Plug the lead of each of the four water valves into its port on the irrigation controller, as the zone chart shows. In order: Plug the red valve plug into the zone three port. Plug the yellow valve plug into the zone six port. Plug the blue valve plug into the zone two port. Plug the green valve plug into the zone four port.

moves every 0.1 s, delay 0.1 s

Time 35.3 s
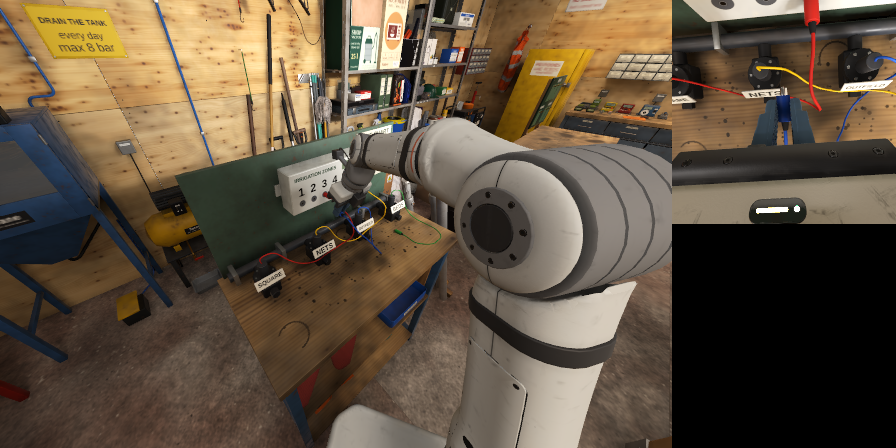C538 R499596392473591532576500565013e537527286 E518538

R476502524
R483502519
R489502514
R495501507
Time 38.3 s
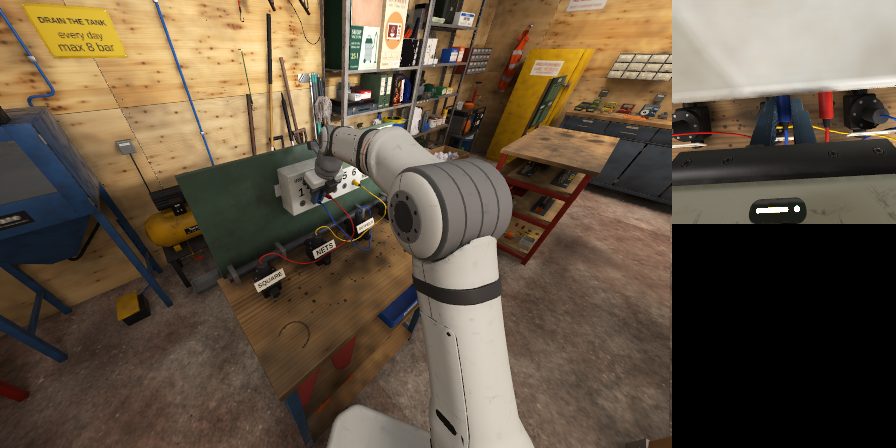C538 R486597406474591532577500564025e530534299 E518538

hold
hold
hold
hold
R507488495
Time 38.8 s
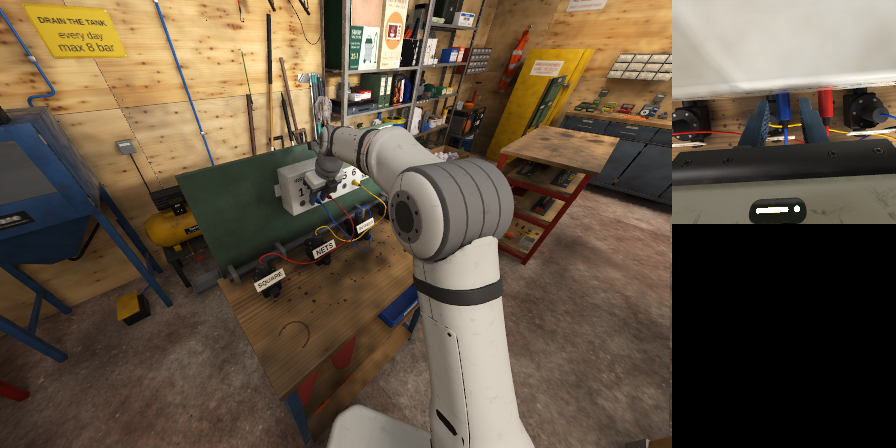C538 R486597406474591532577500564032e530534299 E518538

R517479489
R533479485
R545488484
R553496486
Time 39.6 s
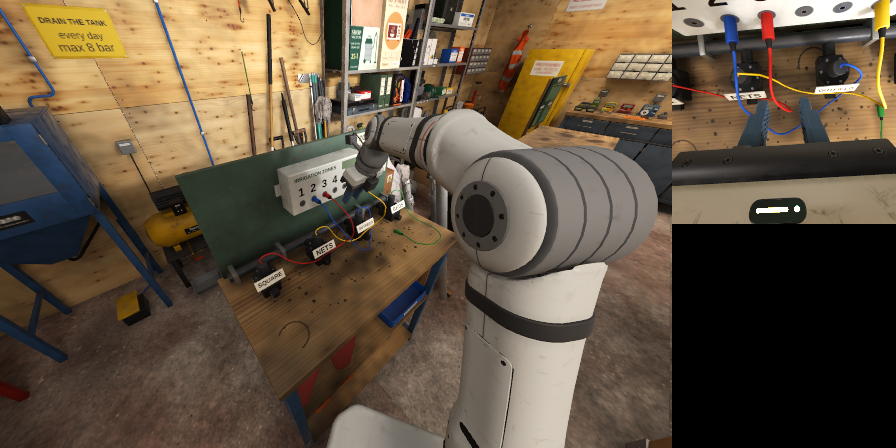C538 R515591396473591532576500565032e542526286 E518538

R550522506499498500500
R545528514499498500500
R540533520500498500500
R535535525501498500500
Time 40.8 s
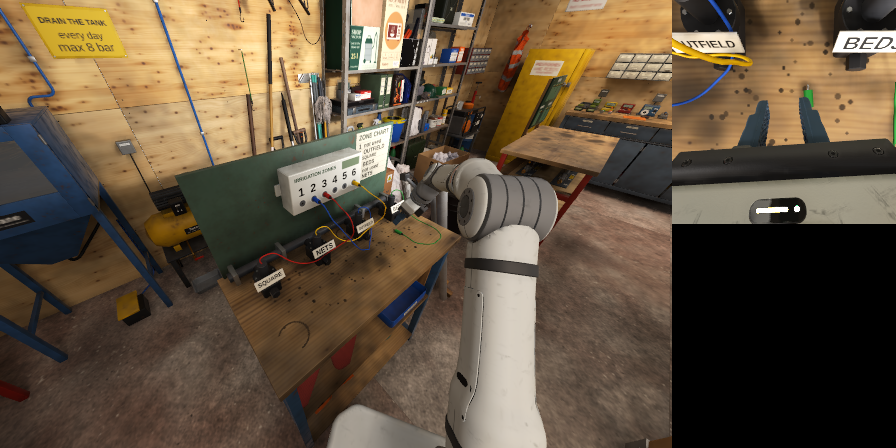C538 R562630420470591530571500571032e562547317 E518538

R513516512
R507508506
hold
hold
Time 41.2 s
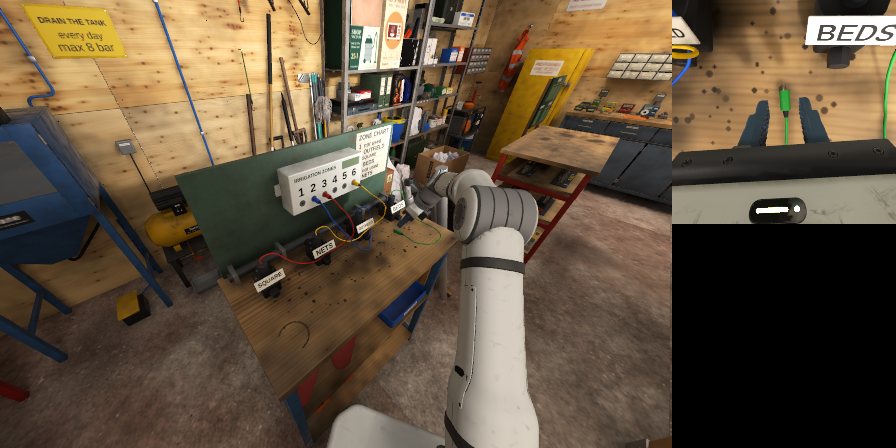C538 R568637426470591529570500571032e565555323 E518538

hold
hold
R497510502
R495521503
R495526503
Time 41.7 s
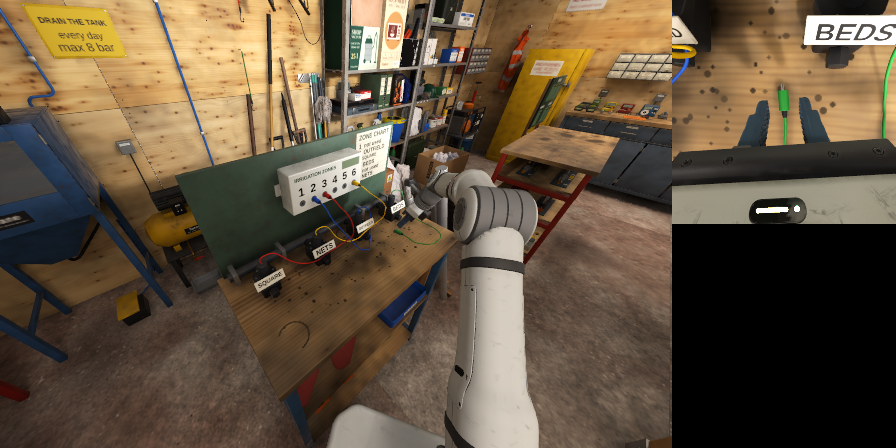C538 R568638427470591530570500571032e565555324 E518538

R496523502
R497517501
R498512500
R500506500
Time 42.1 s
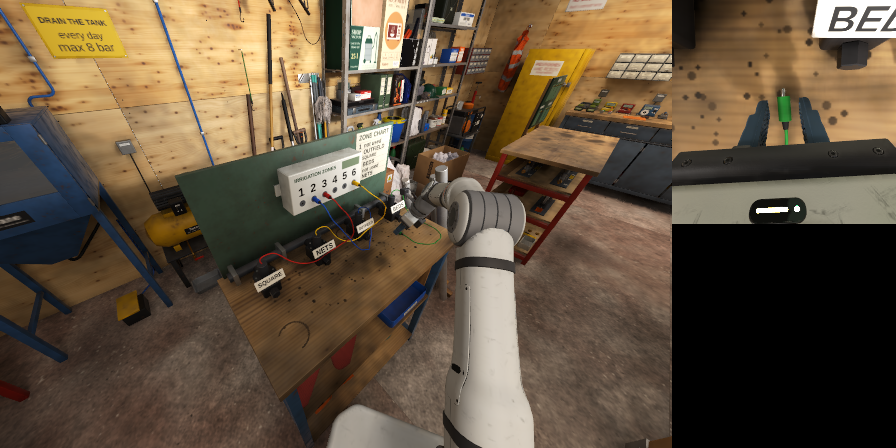C538 R566648427470591529570500571032e565559327 E518538

hold
hold
R500501500500500500468
hold
hold
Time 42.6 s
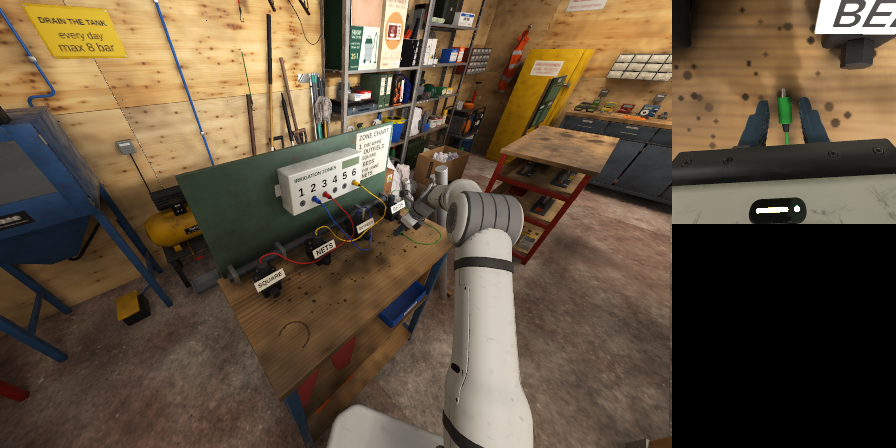C538 R566649428470591530570500571032e565560327 E518538

hold
hold
hold
hold
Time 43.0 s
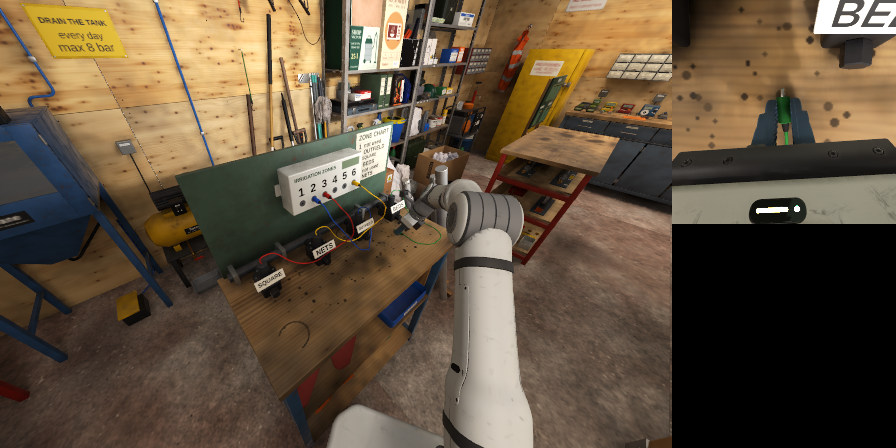C538 R566649428470591530570500571013e565560327 E518538

hold
R499488496
R498474492
R497457488500501500500
R494449485
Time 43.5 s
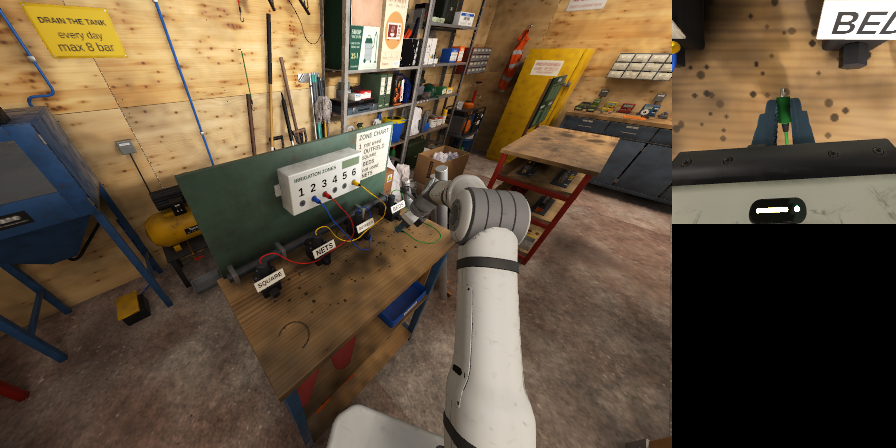C538 R565642425470591530570500571013e564557325 E518538

R489446483500502500500
R484448481
R476453479500502500500
R469458479500502500500
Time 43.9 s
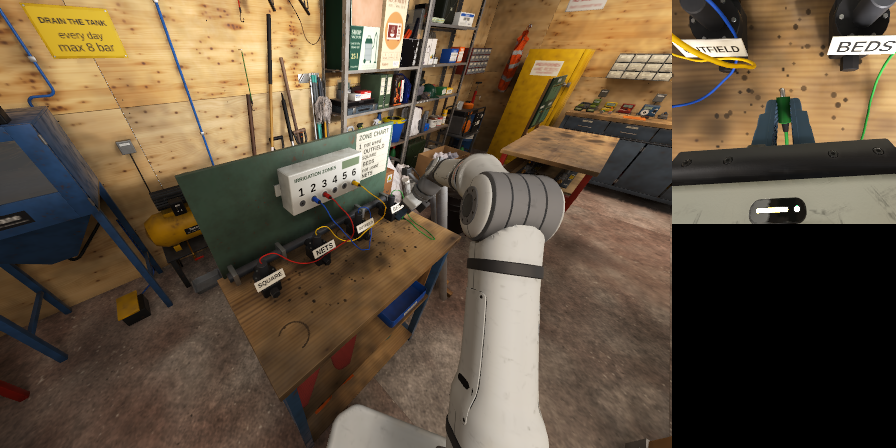C538 R560621418471591531572500569013e561545314 E518538

R461464478500503500500
R457469478499503500500
R454473479499502500500
R453475480500502500500
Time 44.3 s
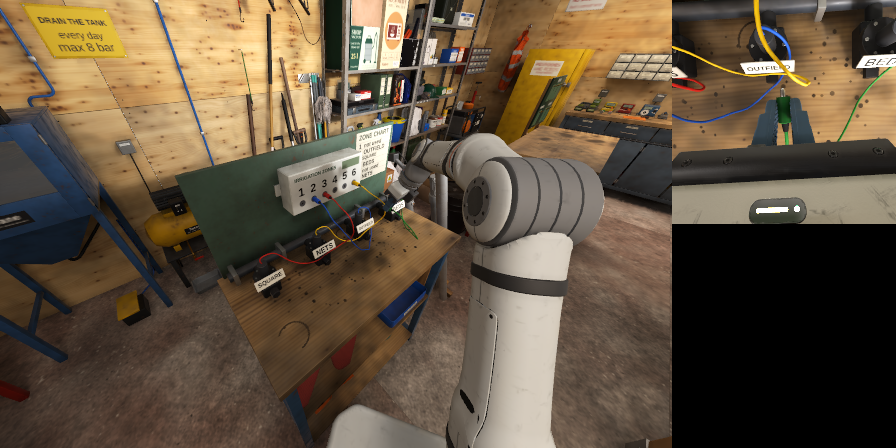C538 R544606409472591532575500566013e553534302 E518538

R451477485500502500500
R449479493
R449486507
R453493518
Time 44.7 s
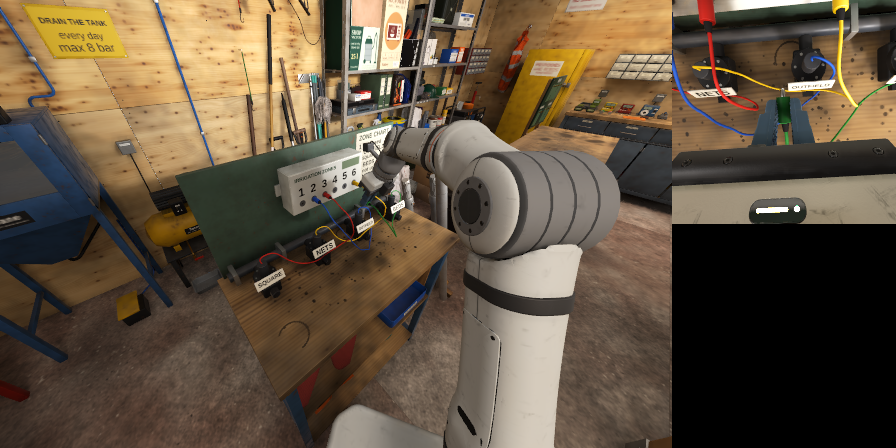C538 R523597405473591532576500565013e545530294 E518538

R463499524
R473502525
R482503520501501500500
R488502514
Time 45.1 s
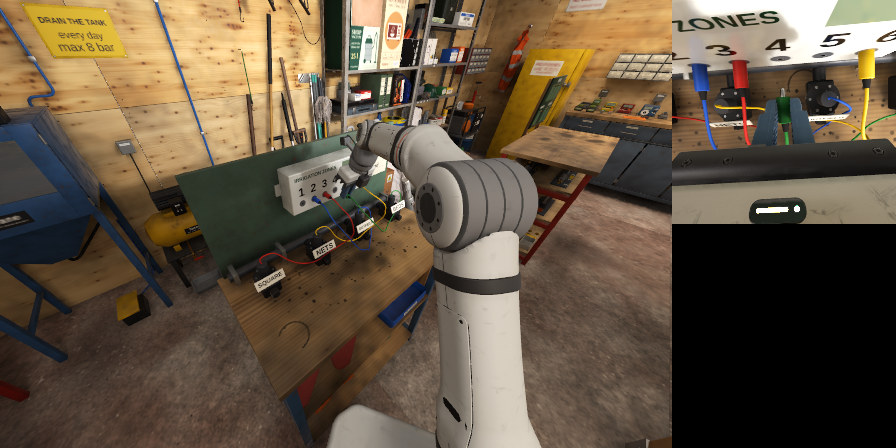C538 R508597414473591532576500565013e539535303 E518538

R493500507
hold
hold
hold
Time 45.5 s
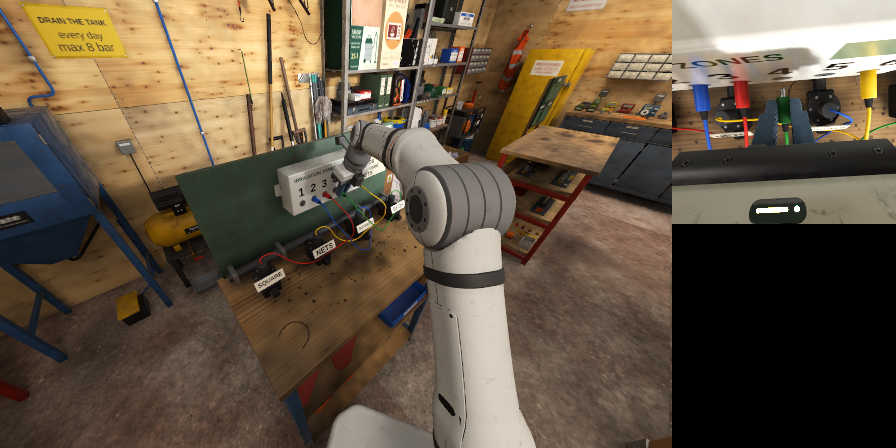C538 R506597417473591533577500564013e537538306 E518538

hold
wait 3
R498500503
R495499506499500500500
R494500507
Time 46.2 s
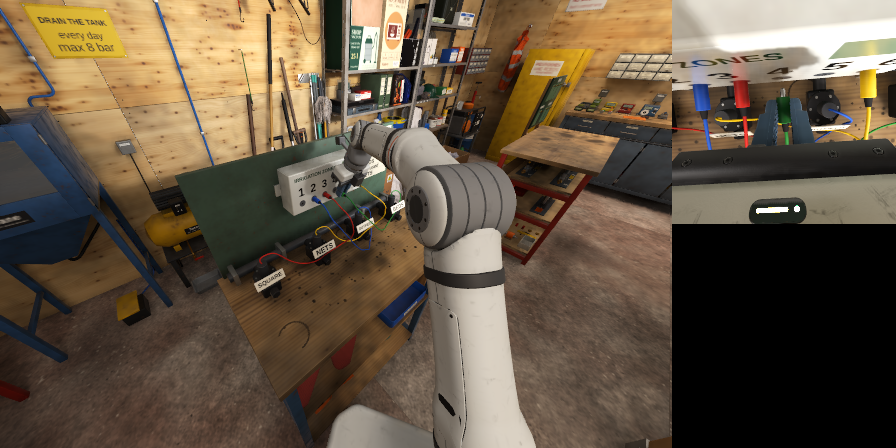C538 R506597417473591533577500564013e537538307 E518538

R495500505
R496500504501500501500
R495500505
R495500506502500501500
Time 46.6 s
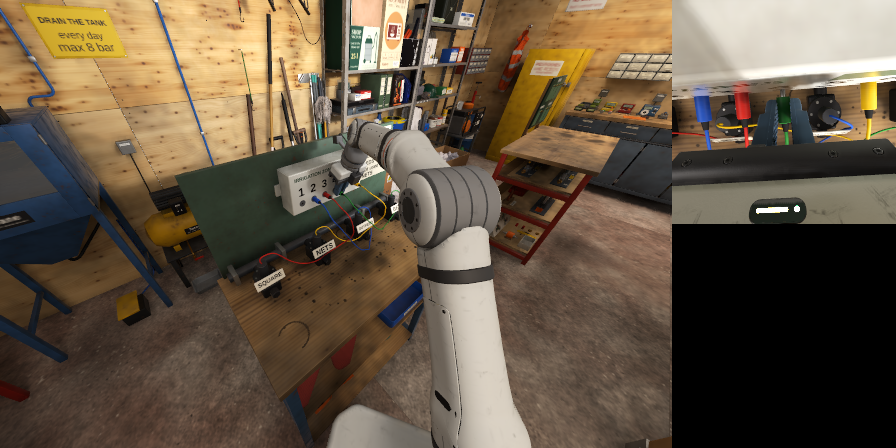C538 R504597420473591532577500564013e536541310 E518538

R494500507
R494500507502500501500
R494500506
hold
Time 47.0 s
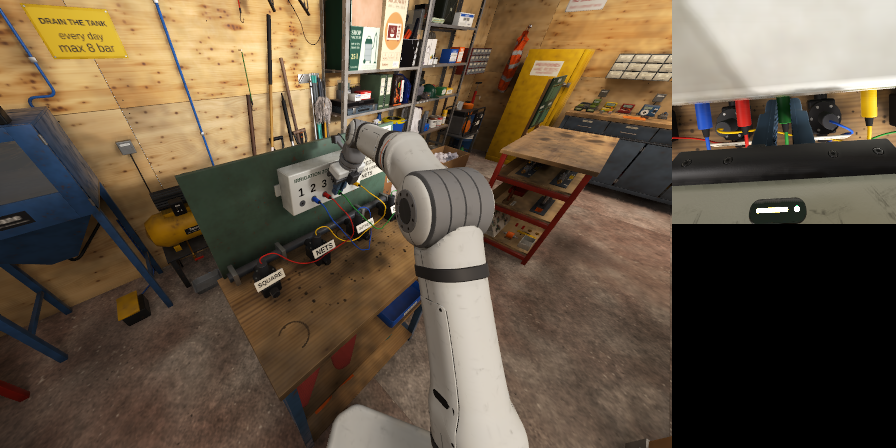C538 R503597421473591533577500564013e535542311 E518538

R495500506
hold
hold
R497500503501500501500
R499500501500500500500
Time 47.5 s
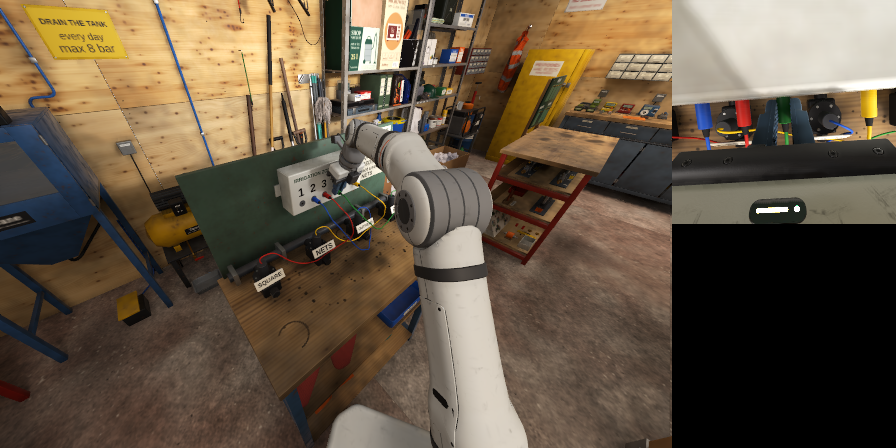C538 R502597421473591532577500564013e535542312 E518538

R500500500
R501500499500500499500
hold
hold
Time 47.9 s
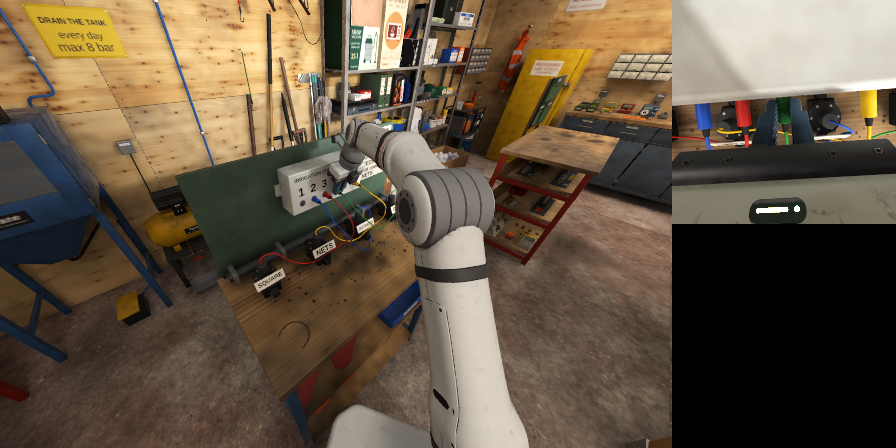C538 R503597421474591532577500564013e536541311 E518538

R501500499499500500519
hold
hold
hold
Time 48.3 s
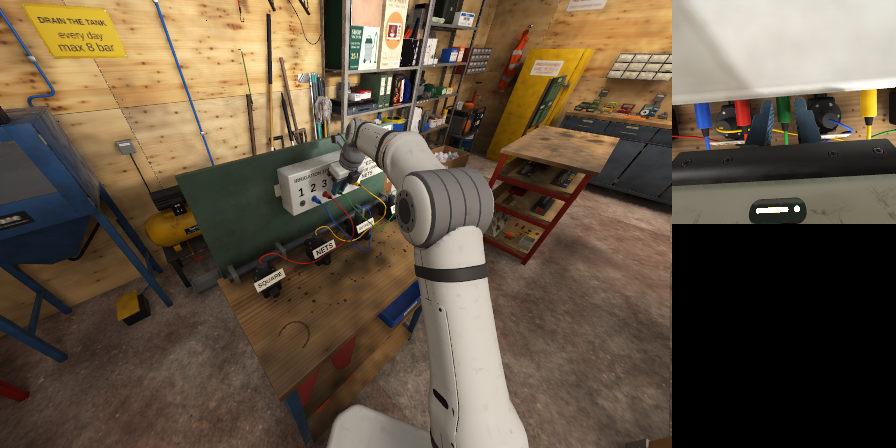C538 R503597421473591531577500564027e535542311 E518538

R501497499
R506488493
R512477485
R522472474
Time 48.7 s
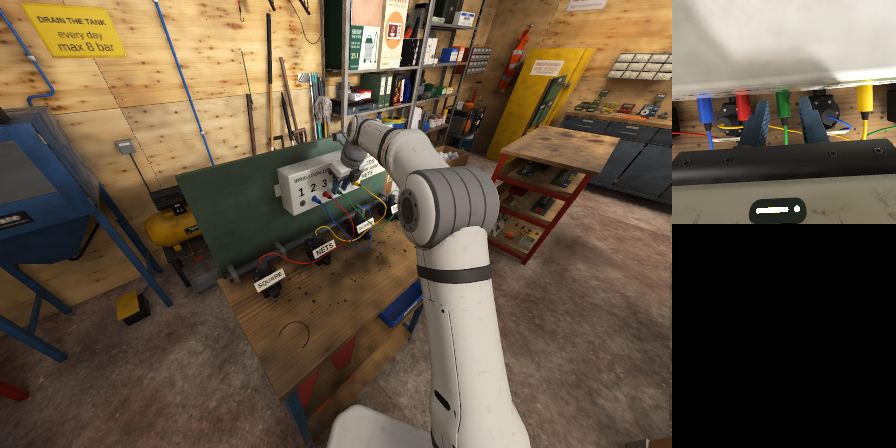C538 R505593417474591531577500564032e537539308 E518538

R529474466500500500540
R532480464500501500540
R529485466500500500540
R523491472500500500540
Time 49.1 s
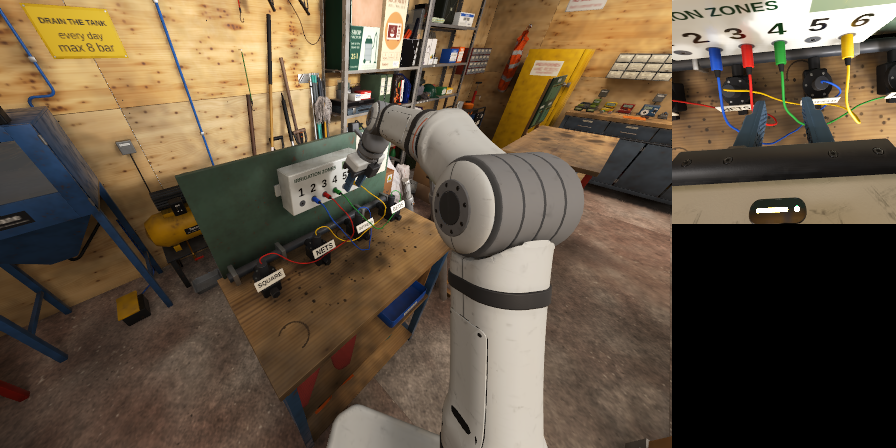C538 R516585405474591532577500564043e541531296 E518538

R518493478499500500540
R510496487499500499540
R504499496499500499540
R501501500500500500536
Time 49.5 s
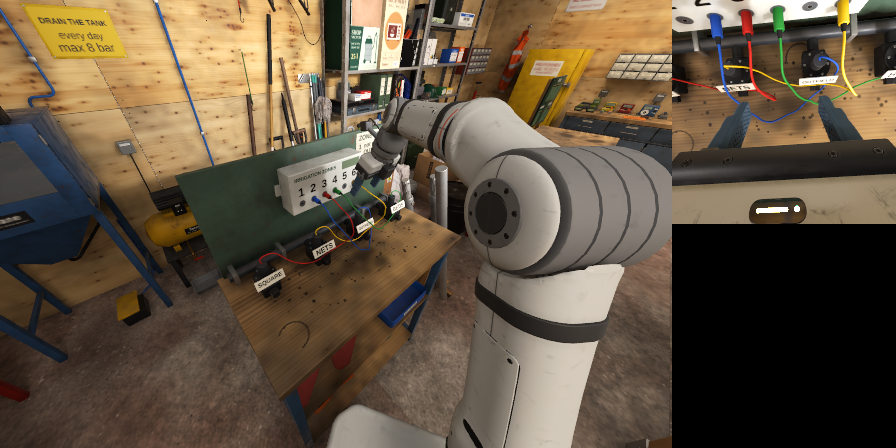C538 R522582397474591532577500564083e544526287 E518538

hold
R500499500
hold
hold
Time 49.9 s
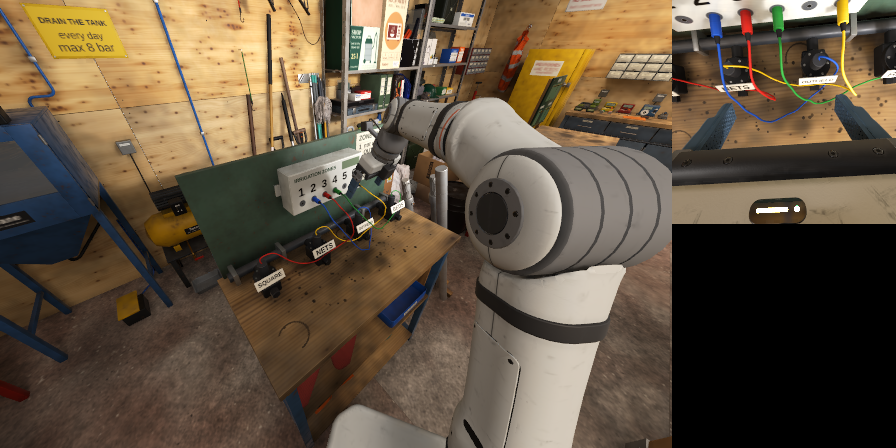C538 R522582398474591532577500564110e544526286 E518538

hold
hold
hold
hold
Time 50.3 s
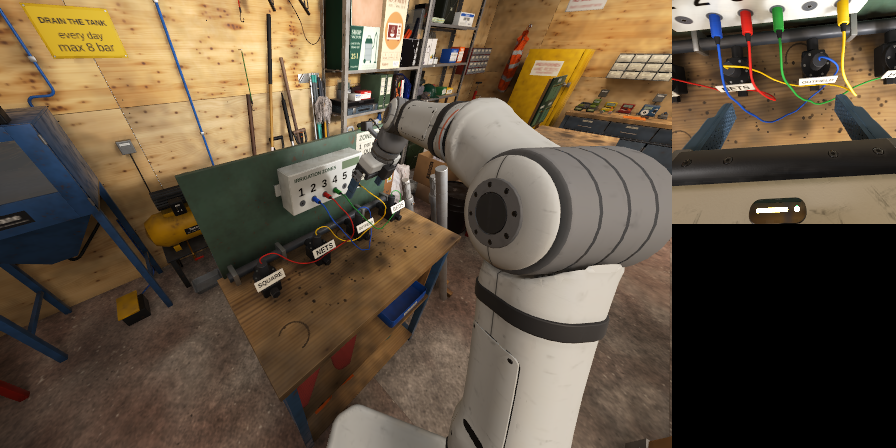C538 R522582398474591532577500564110e544526286 E518538

hold
hold
hold
hold
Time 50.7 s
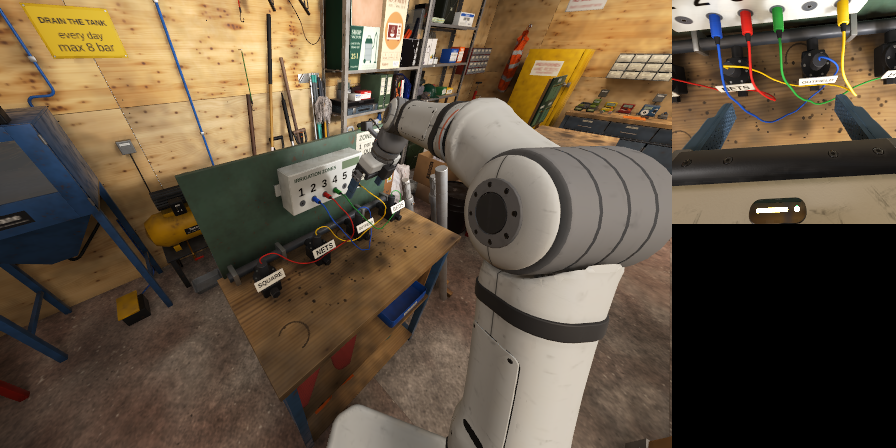C538 R522582398474591532577500564110e544526287 E518538

done
